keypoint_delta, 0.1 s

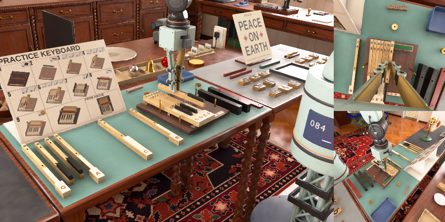R 50 521 1249, 0 100 0, 70 0 71, 11. Base. Camera 624, 2 45 89, 100 -3 0

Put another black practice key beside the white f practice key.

R500511500508500508492500492 B500500500
